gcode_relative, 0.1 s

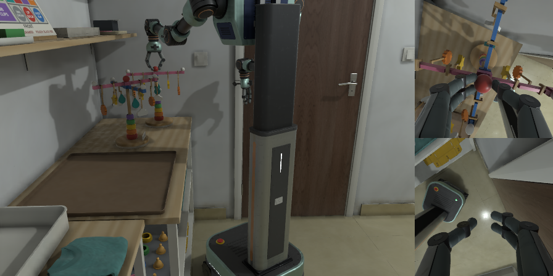R 467 -293 936, -9 -7 -99, 58 -81 0, 24, tips 0 -21 145, 12 20 146, -12 20 146. L 683 217 1168, 0 0 -100, -20 -98 0, 24, tips 0 21 145, 12 -19 146, -12 -21 147. Base. Camera -1132 931 1390, 82 -48 -33, -51 -86 -2

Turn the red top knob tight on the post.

T1 G91 G1 X0.0 Y0.0 Z0.0 A0.0 B0.0 C0.0 S24.0
T2 G91 G1 X-0.6 Y0.0 Z-0.1 A0.0 B0.0 C-11.6 S9.1
T2 M100 (index) 0.0 1.0 0.0
T2 M100 (middle) 0.0 1.1 -0.1
